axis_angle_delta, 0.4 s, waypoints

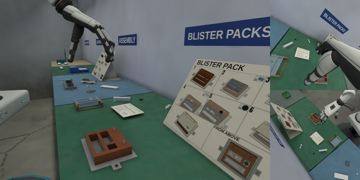R 537 -43 268, 0 0 -100, 100 0 0, 134, tips 21 -15 175, 28 148 177, 6 132 177, -18 141 174, -40 145 147. Camera 589 -762 321, 17 95 -26, 98 -18 0

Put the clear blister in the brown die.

position: 0.0 0.1 0.0; gripper: 9.7; index: -0.6 0.0 -0.1; middle: 0.3 -7.0 -6.6; ring: 0.2 -8.4 -7.9; little: 0.9 -9.0 -5.8
